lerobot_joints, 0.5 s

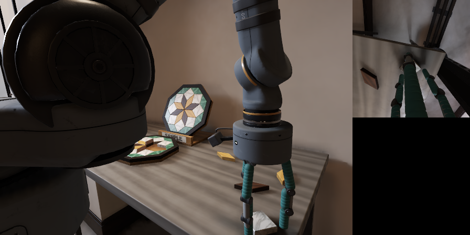R joints 56 -44 36 131 -6 15 21, 426 -193 23, 0 -1 -100, -57 -82 1, 71. Torso joints 768. Base. Camera 70 -322 317, 70 68 -21, 69 -72 -6
{"j1.pos": 55.9, "j2.pos": -43.6, "j3.pos": 35.9, "j4.pos": 131.0, "j5.pos": -5.7, "j6.pos": 15.0, "j7.pos": 20.9, "grip.pos": 56, "t1.pos": 768.3, "forward.pos": 0.0, "left.pos": 0.0, "turn_left.pos": 0.0}

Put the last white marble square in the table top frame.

{"j1.pos": 55.8, "j2.pos": -43.6, "j3.pos": 36.1, "j4.pos": 130.8, "j5.pos": -5.7, "j6.pos": 14.9, "j7.pos": 21.0, "grip.pos": 43, "t1.pos": 768.3, "forward.pos": 0.0, "left.pos": 0.0, "turn_left.pos": 0.0}
